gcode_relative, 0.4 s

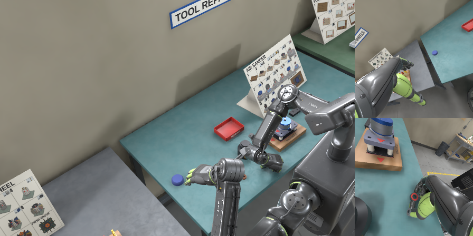R 327 -138 856, 16 -13 -98, -64 -77 0, 14, tips 17 26 106, 18 66 108, 6 43 74, -10 40 66, -21 39 60. L 291 342 1248, 0 0 -100, -100 0 0, 96, tips 15 12 123, 21 -106 124, 4 -106 125, -13 -107 122, -28 -104 102. Base. Camera -199 862 2266, 55 -47 -69, -72 -69 -10

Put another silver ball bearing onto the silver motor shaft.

T1 G91 G1 X0.4 Y-0.1 Z-0.6 A0.0 B0.0 C0.0 S10.3
T1 M100 (thumb) -0.3 1.5 -0.8
T1 M100 (index) 0.5 -1.9 -1.5
T1 M100 (middle) 0.8 0.0 -1.7
T1 M100 (ring) 0.0 0.9 -1.6
T1 M100 (little) 0.0 -0.2 -2.1
